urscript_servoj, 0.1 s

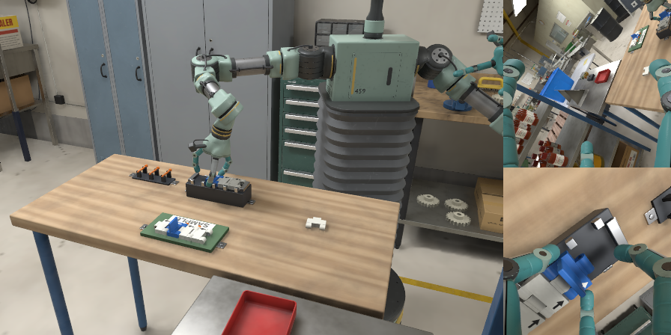R joints 80 85 -92 110 -144 112 -16, 339 -551 974, -11 -28 -95, -98 -10 14, 70, tips 0 -43 147, 37 21 146, -37 21 147. L joints 37 43 26 136 -103 98 -138, 377 219 1321, 49 -86 -12, -83 -42 -37, 142, tips 0 82 147, 71 -41 147, -71 -41 147. Torso joints 445. Base. Camera 1535 -383 1571, -90 -2 -43, -2 100 -1
servoj([1.3894, 1.4759, -1.6049, 1.9253, -2.5096, 1.9531, -0.2854]) # right
rq_move(130) # right
set_thumb([0.000, -0.043, 0.147]) # right
set_index([0.037, 0.021, 0.146]) # right
set_middle([-0.037, 0.021, 0.147]) # right
servoj([0.6374, 0.7486, 0.4523, 2.3655, -1.8030, 1.7064, -2.4022]) # left
rq_move(0) # left
set_thumb([0.000, 0.082, 0.147]) # left
set_index([0.071, -0.041, 0.147]) # left
set_middle([-0.071, -0.041, 0.147]) # left
set_torso([0.445])
set_base([0.000, 0.000, 0.0000])

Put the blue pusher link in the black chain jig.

servoj([1.3897, 1.4889, -1.6039, 1.9271, -2.5085, 1.9502, -0.2950]) # right
set_thumb([0.000, -0.044, 0.147]) # right
set_base([0.000, 0.000, -0.0001])
